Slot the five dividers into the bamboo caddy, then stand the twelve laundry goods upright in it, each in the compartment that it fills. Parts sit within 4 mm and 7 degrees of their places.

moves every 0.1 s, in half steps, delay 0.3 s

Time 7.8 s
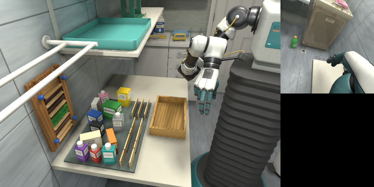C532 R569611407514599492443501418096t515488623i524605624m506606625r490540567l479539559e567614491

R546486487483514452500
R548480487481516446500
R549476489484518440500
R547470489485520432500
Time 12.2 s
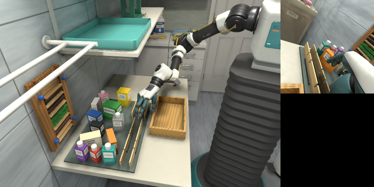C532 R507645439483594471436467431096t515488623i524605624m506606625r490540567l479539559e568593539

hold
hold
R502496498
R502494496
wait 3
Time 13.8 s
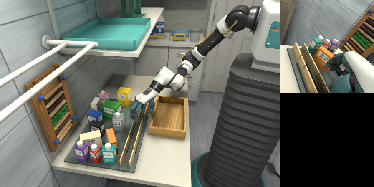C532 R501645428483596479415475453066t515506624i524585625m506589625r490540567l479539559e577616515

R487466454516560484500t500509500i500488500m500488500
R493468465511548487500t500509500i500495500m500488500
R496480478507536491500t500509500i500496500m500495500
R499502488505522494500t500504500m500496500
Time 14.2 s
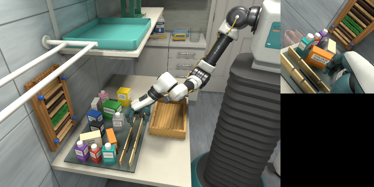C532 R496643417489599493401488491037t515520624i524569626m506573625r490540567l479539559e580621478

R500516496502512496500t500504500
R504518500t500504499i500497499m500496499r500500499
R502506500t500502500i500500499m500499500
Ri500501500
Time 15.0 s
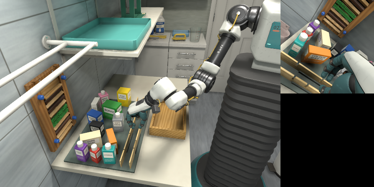C532 R495642411497600501402497518014t515532624i524561625m506561625r490540566l479539559e578614460

R504494502
R504494504
hold
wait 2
R501508506500502502500
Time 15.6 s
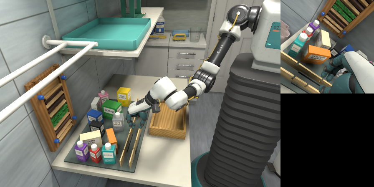C532 R495642411497600501402497518015t515532624i524561625m506561626r490540566l479539559e578615460

R501522512
R501544512500502502500
R501558506
R502566502
R502562500
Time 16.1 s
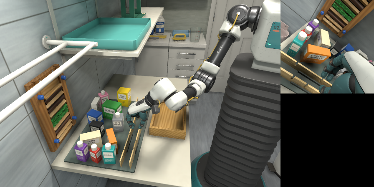C532 R495644412496600501402496519015t515532624i524561625m506561626r490540566l479539559e579615461

R504552500
R504540500t500505500i500495500m500495500
R504526500
R502512500t500505500i500495500m500494500
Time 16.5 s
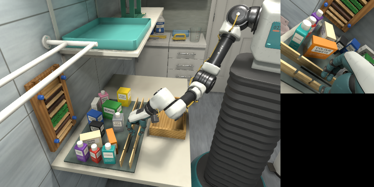C532 R495656413496600501402496519015t515532624i524561625m506561626r490540566l479539559e580617463

R502502500t500505500i500495500m500494500
Rt500505500i500495500m500494500
Rt500500499i500494500m500499500
Rt500506498i499498499m500497498
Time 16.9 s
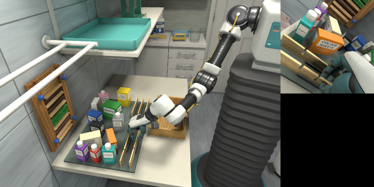C532 R495663413496600501402496519006t515536625i524557625m506557626r490540566l479539559e581617463

Rt501512495i498496497m500495496r500500497l500501498
Rt502517494i498495497m500493496l501500497
R502494500r500500497l501500497
R502482500t502514495i499493497r500500497l501500498
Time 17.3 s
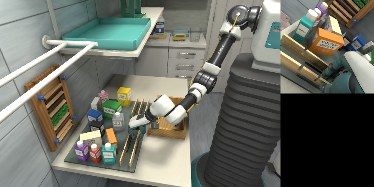C532 R495663413496600501402496519002t515536625i524553626m506554626r490540566l479539559e581617462

R504464502r500500497l500500498
R509436507r500500497l500500498
R520418516500502500500
R542412538i498494498r500501497l500501498
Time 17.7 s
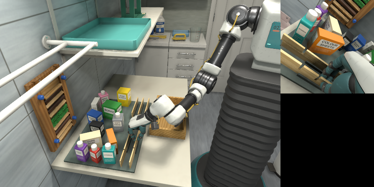C532 R495662413496600501402496519000t515539624i524554625m507554625r490540563l479539556e581617463

R568422563500504500500
R583448591
R588472607i498493497r500501498l500501498
R589492616
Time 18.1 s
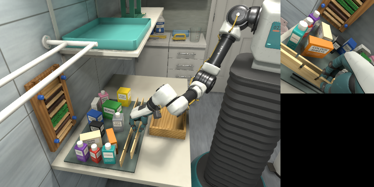C532 R498649416496600501402496520000t515539624i524554625m507554625r490540560l479539554e582619466

R593500616
R595502610r500501499l500501499
R594502606
R583504593
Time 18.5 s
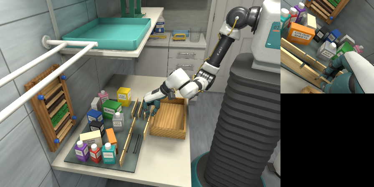C532 R514642435495600500402495521000t515539624i523554625m507554625r490541557l478541552e589626486

R567508575r499502499
R545522549
R526532525
R509526507
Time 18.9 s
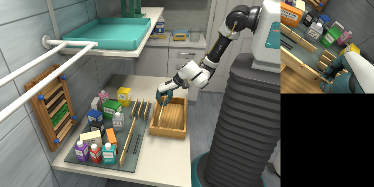C532 R531643455495600500402495521000t515539624i523554625m507554625r490542556l478542551e598625513

hold
hold
hold
hold
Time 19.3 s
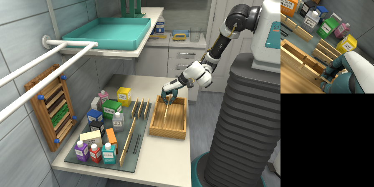C532 R537648463496600501402496521000t515539624i523554625m507554625r490543556l478542551e604623523

hold
R500498496
R501498494
hold
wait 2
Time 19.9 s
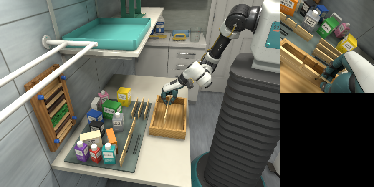C532 R537648462496600501402496521000t515539624i523554625m507554625r490543556l478542551e604623523

R502504498500494500500
R504508498498490500500
R506512499
R504510498500496500500
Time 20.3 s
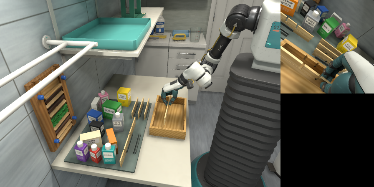C532 R537648462496600501402496521000t515539624i523554625m507554625r490543556l478542551e604623522

R502512496
R500512496
R502510498
R502504502
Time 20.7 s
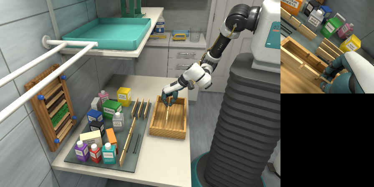C532 R537651462496600500401496517000t515539624i523554625m507554625r490543556l478542551e605622525

R502504502502500500500
R500506498504500500500
R501508494506500499500
R501510492506500499500t501513495i499494498m499492496
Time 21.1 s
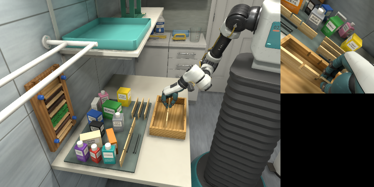C532 R538653462496600500401496517000t516539624i523554625m507554625r490543556l478542551e606622525

R501512494
R500514496
R500514496
R500510496
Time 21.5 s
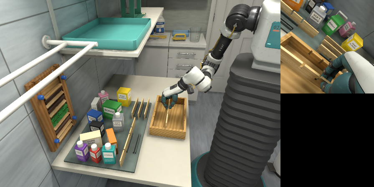C532 R537655462496600504401496517000t515539624i523554625m507554625r490543556l478542551e607624522

R502502496
R502496496
R502494496
hold
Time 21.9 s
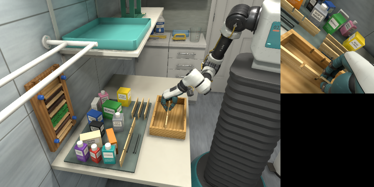C532 R537658462496600504401496517000t515539624i523554625m507554625r490543556l478542551e609624522

R500496498
hold
hold
R498498498500498502500
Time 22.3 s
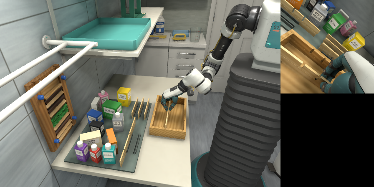C532 R538657462496600504401496517000t515539624i523555625m507554625r490543556l478542551e609624521

R498498500
R498500500498498502500
R498502498
R496502498500500502500
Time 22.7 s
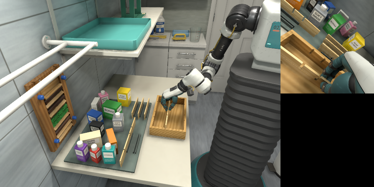C532 R537657462496600504401495516000t515539624i523555625m507554625r490543556l478542551e609624522

R496500498
R496500500
R496500498
R500500498
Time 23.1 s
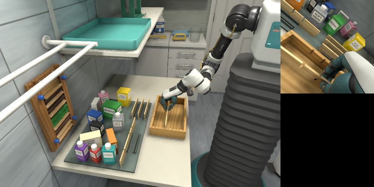C532 R536658462495600503401494515000t515539624i523555625m507554625r490543556l478542551e608623523

R504500496
hold
hold
hold
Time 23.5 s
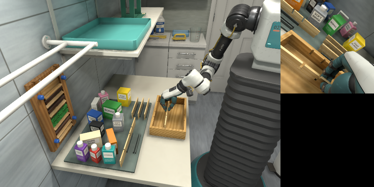C532 R536658462495600503401494516000t515538624i523554625m507553625r490543556l478542551e608623523

R500496496t502522491i498491496m498490494r500500501l501500501
R501496494t503529487i497487494m498486492
R501498494
R500502496m500487493r500500499
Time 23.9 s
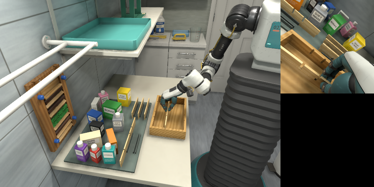C532 R536658462495600503401494516000t515538624i523554625m507553625r490543556l478542551e609623523

R500504498i498486494
R502504498l500500499
R502506498m496485491
R502512498t503529486i496488494
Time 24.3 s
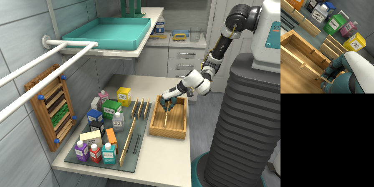C532 R536659462495600503401494516000t515540624i523554625m507553625r490543556l478542551e609624522

R500516496
R500518496
R500516498i498486494m498485492
R500510500
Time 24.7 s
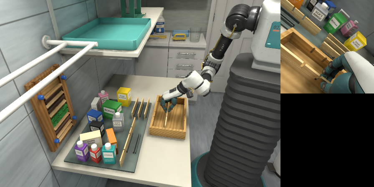C532 R537661462494600503401494516000t515539624i523554625m507553625r490543556l478542551e610624523

R500504498
R500500498i496487494
hold
hold
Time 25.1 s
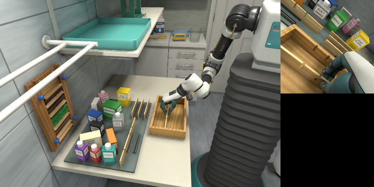C532 R536664462495600503401494516000t516539624i525554625m507553625r490543556l478542551e611624522

Rt502515495i499494498m498492496
Rt501500500i501500500m500499500
Rt500498500i501502500m500502500
Rt500496500i501504500m501504500
Rt500495500i500506500m500508500r500499502l500499501
Rt500495500r500497503l501498505
Rt500498500m499504500r500498506l500499504
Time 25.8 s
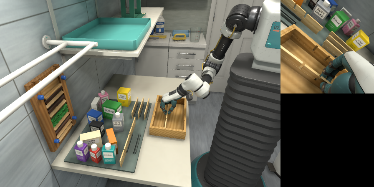C532 R536664462494600503401494516002t516537624i524555625m507554626r490543556l478542550e610624522

Rr500499504l501498504
R500484496m499499500l501499504
R500462498r500500502l501499504
R497442494t500499500m500501500r500500502l500500503
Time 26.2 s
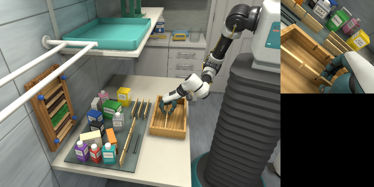C532 R536664463495600503401494516014t515532624i524561625m507562626r490540559l478540554e611624522

R487434487m500501500r500500502l500500502
R469444471498500502500r500500502
R446468454r500500502
R422492434500500502500r500500502
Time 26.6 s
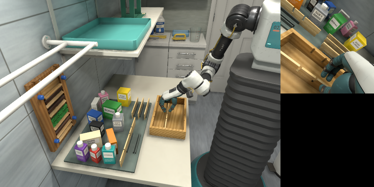C532 R536658462494600503401494516013t515533624i524561625m506561626r490540563l479539558e608623523

R404502418500502502500
R393502407500504500500
R389496406498506498500
R387490404496504496500
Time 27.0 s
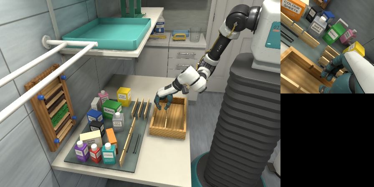C532 R527652455494600502401493516015t515532624i524561625m506562625r490540565l478539559e598625515

R391486407496502496500
R400488413498502498500
R415494425
R441510446
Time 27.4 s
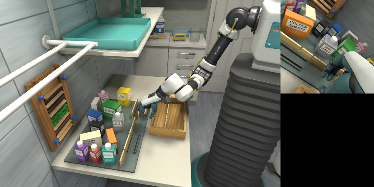C532 R506652437496600501402495519015t515532624i524561625m506562625r490540566l478539559e585624491

R465524468
R487528487
hold
R502502500
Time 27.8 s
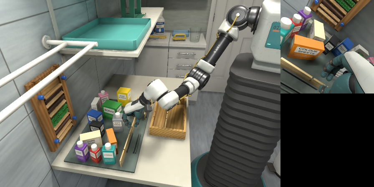C532 R488651423497600501402497519015t515532624i524561625m506562625r490540566l478539559e575616470

hold
hold
hold
hold
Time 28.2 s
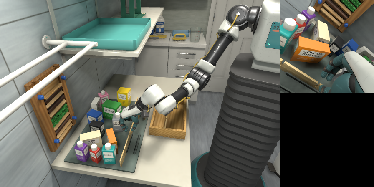C532 R486655421497600501402497519015t515532624i524561625m506562625r490540566l478539559e574615468

R504496502
R504494504
hold
hold
hold
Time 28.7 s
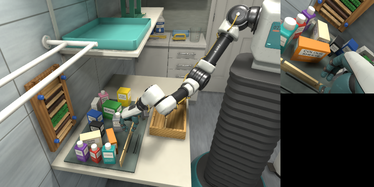C532 R486655421497600501402497519015t515532624i524561625m506562625r490540566l478539559e574615468

R502506500
R502518498502500502500
R502530500
R502530500t500505500i500495500m500495500
R502524502
